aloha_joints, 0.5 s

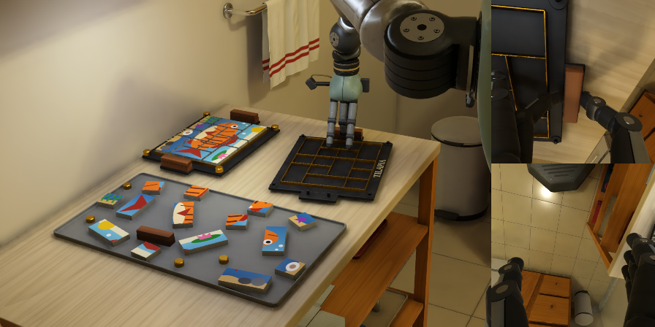R joints 129 -1 -109 107 -59 32 109, 403 72 1057, 0 0 -100, 0 100 0, 126, tips 0 -75 145, 23 74 147, 0 74 147, -23 74 147. L joints -65 143 25 79 -44 28 -51, 594 419 883, 0 0 -100, 100 -6 0, 13, tips 0 15 143, 23 -87 141, 0 -15 146, -23 -87 141. Torso joints 737. Base. Camera -1057 203 1632, 86 25 -45, 25 -97 -6
[-1.128, 2.496, 0.439, 1.382, -0.769, 0.490, -0.895, 0.10, 0.000, 0.015, 0.143, 0.023, -0.087, 0.141, 0.000, -0.015, 0.146, -0.023, -0.087, 0.141, 2.253, -0.009, -1.911, 1.866, -1.035, 0.554, 1.908, 1.00, 0.000, -0.075, 0.145, 0.023, 0.074, 0.147, 0.000, 0.074, 0.147, -0.023, 0.074, 0.147, 0.737, 0.000, 0.000, 0.000]

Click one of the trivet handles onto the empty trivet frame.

[-1.113, 2.492, 0.435, 1.398, -0.774, 0.487, -0.893, 0.00, 0.000, -0.005, 0.134, 0.023, -0.088, 0.140, 0.000, 0.017, 0.129, -0.023, -0.088, 0.140, 2.255, -0.006, -1.908, 1.871, -1.035, 0.554, 1.911, 1.00, 0.000, -0.075, 0.145, 0.023, 0.074, 0.147, 0.000, 0.074, 0.147, -0.023, 0.074, 0.147, 0.737, 0.000, 0.000, 0.000]
